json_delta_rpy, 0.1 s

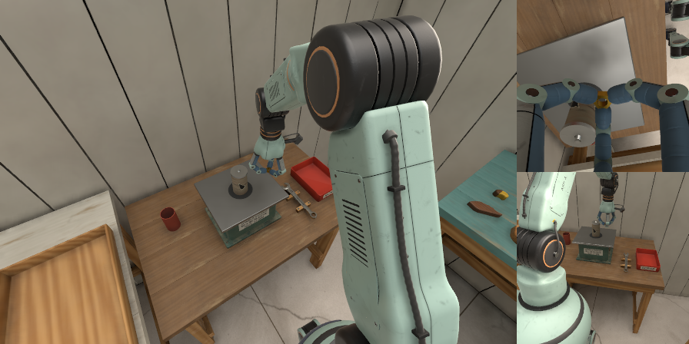R 481 -113 273, 0 1 -100, -72 70 1, 13, tips 0 -15 133, 13 7 133, -12 7 132. Base. Camera 42 171 821, 60 -34 -73, -49 -87 0

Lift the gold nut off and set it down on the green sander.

{"arm": {"position": {"x": -3.6, "y": -4.6, "z": -22.3}, "rotation": {"roll": 0.2, "pitch": -0.3, "yaw": -2.9}, "grip": 0.00}}
